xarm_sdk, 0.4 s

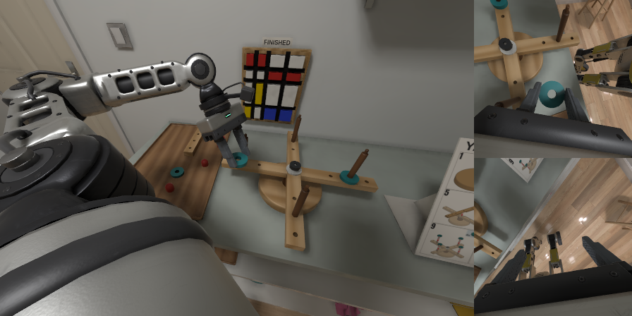R 362 -178 268, 0 0 -100, 0 -100 0, 110. L 308 303 195, 10 -49 -87, -98 -19 0, 45. Base. Head 49 41. Camera 95 64 474, 49 57 -66, 76 -65 0
right.set_servo_cartesian([362.4, -178.4, 268.2, -180.0, 0.0, 0.0])
right.set_gripper_position(850)
left.set_servo_cartesian([308.3, 303.4, 195.4, -179.9, -29.7, -78.9])
left.set_gripper_position(351)
base.move(0.0, 0.0, 0.0)
head.move(49.2, 41.3)

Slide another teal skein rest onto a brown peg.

right.set_servo_cartesian([362.6, -178.3, 268.7, -179.9, 0.0, 0.0])
left.set_servo_cartesian([336.3, 216.0, 226.0, -179.7, -30.0, -94.0])
left.set_gripper_position(274)
